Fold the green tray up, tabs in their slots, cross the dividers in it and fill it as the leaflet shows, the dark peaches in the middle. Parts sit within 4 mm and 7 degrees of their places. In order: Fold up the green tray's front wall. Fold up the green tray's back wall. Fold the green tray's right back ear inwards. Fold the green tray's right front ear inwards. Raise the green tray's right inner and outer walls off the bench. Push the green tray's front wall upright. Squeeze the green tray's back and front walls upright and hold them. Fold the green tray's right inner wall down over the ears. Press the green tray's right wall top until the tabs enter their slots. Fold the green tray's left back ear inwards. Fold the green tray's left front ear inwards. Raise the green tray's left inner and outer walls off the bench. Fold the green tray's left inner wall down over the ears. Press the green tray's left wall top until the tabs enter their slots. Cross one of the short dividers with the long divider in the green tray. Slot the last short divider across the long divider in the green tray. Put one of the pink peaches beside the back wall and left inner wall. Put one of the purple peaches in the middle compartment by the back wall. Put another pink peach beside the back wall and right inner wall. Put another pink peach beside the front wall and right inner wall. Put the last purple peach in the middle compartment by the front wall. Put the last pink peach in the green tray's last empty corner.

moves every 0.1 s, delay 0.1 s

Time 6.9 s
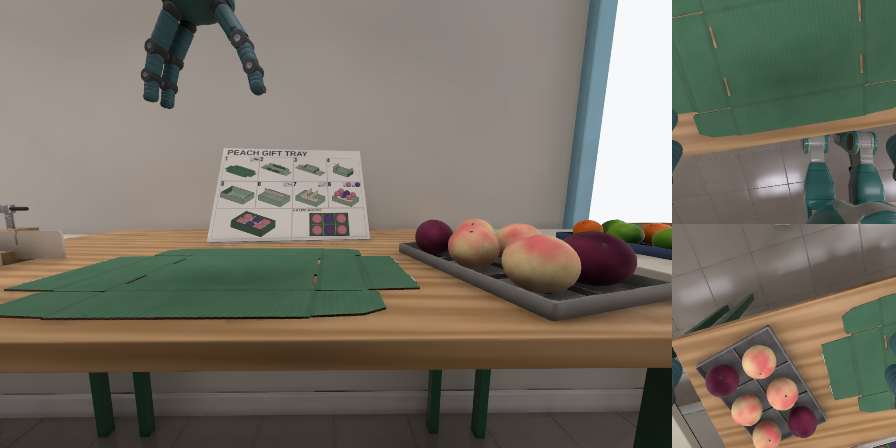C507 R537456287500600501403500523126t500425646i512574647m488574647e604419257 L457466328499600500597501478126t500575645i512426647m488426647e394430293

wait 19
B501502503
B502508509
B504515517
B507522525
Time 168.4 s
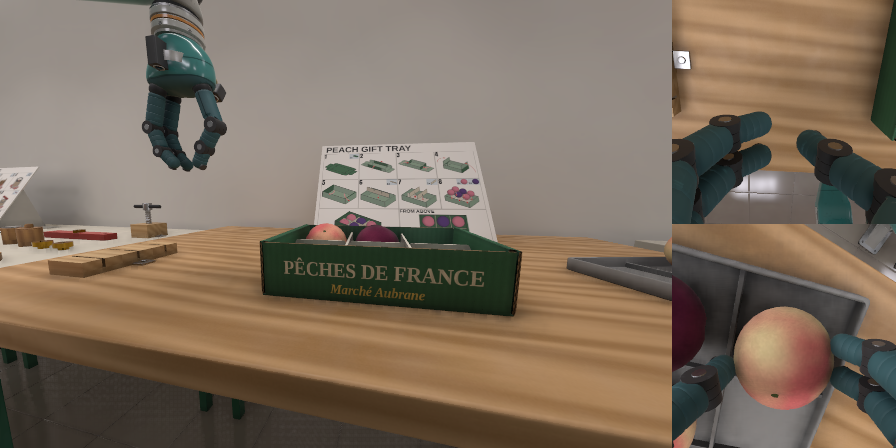C507 R606515280500600500405500468059t500462646i512537647m488538647e634451210 L448487332500600500598500478015t500517646i512484647m488485647e385448295

Rt500511499i500491499m500491499
R500500500m500490499
Ri500491499
Rt500510498
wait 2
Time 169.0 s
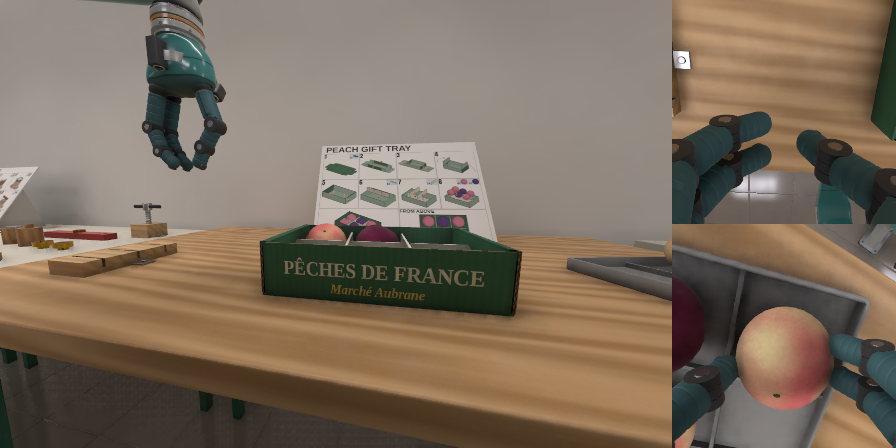C507 R606515280500600500405500468056t500463646i512536647m488536647e634451210 L448487332500600500598500478015t500517646i512484647m488485647e385448295

R500494500
R500487500
R500478500
R499470501
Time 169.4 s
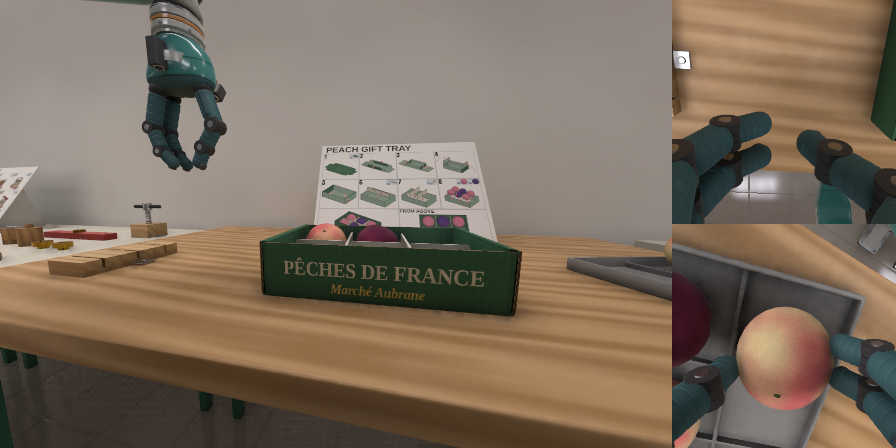C507 R606510280500600500405500468056t500463645i512536647m488536647e634450210 L448487332500600500598500478015t500517646i512484647m488485647e385448295

R496463503
R491462507
R479472516499497500500
R467485525499495501500e494484539
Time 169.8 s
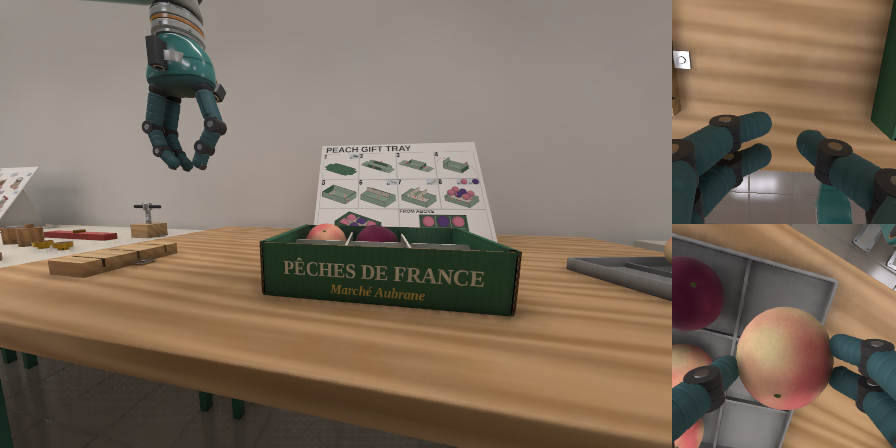C507 R603496283500600500405500468055t500463645i512536647m488536647e633448213 L448487332500600500598500478015t500517646i512484647m488485647e385448295

R460493531499495501500e490481545
R457495534500495501500e486482548
R454498535500495501500e482484550
R454498535500495501500e478486549
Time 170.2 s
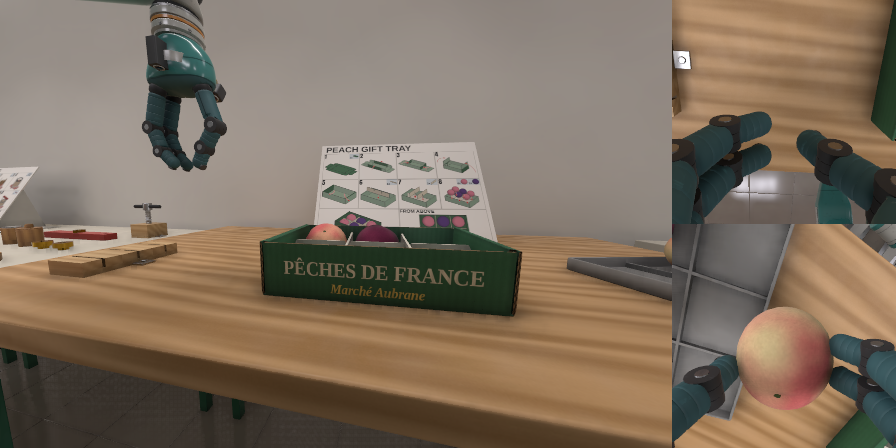C507 R584493297499600499408498460055t500463645i512536647m488536647e629441232 L448487332500600500598500478015t500517646i512484647m488485647e385448295

R454498534500494501500e475489548
R455498534500494501500e472492546
R455499535500495501500e468493544
R455500534500495501500e465494541
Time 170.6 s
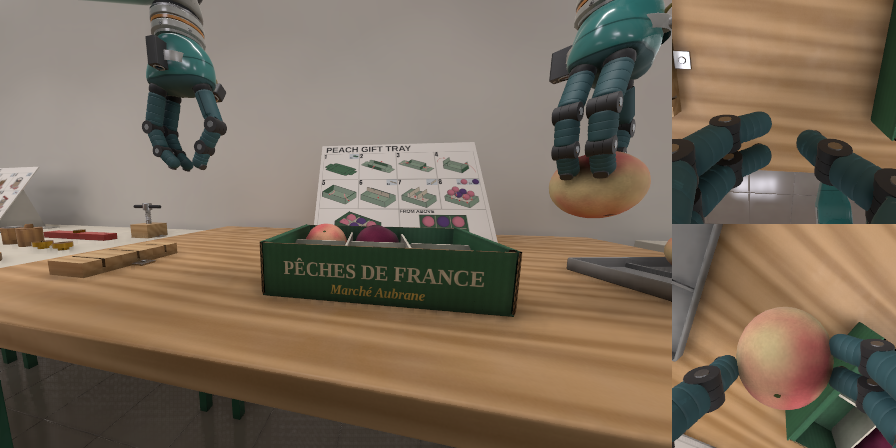C507 R564492312498600498412497452055t500463645i512536647m488536647e618436255 L448487332500600500598500478015t500517646i512484647m488485647e385448295

R455502534500495502500e464499539
R456505534500495502500e462503537
R457510534500496501500e460506535
R459512531501496500500e461509531
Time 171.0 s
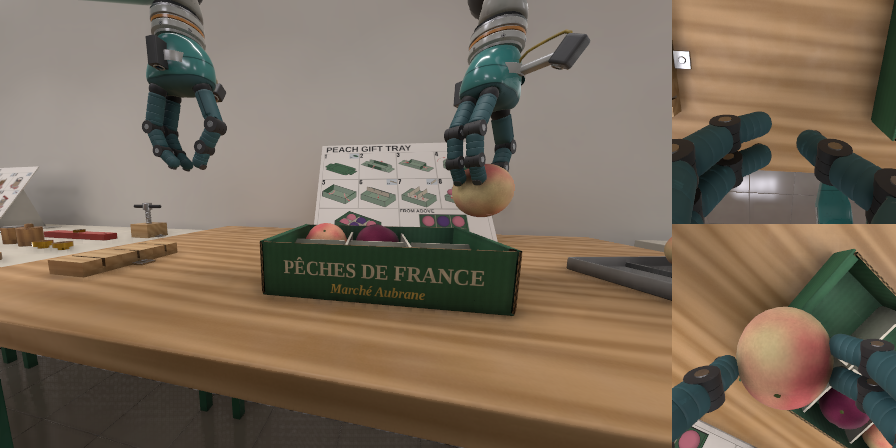C507 R541495329496600496416495445055t500463645i512536647m488536647e597436277 L448487332500600500598500478015t500517646i512484647m488485647e385448295

R475508518e476505517
R492502506
R501499500501500501500
hold
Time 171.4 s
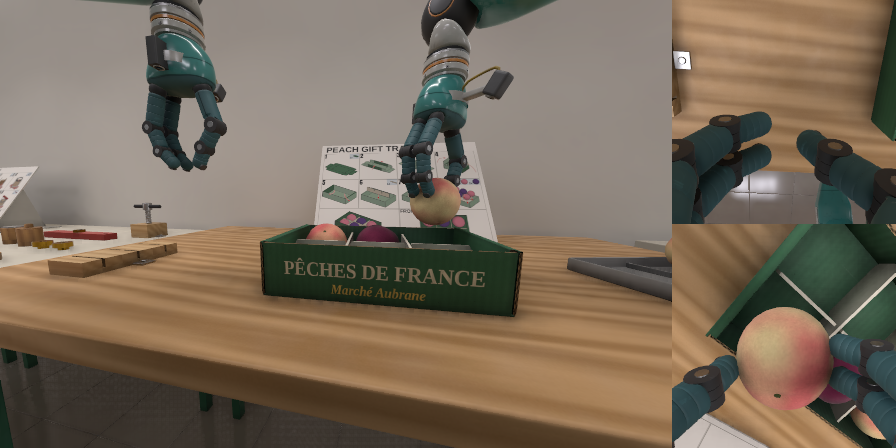C507 R535497334496600497418495443055t500463645i512536647m488536647e590437282 L448487332500600500598500478015t500517646i512484647m488485647e385448295

R501500500
R500504501500501500500
R501509502
R501516501
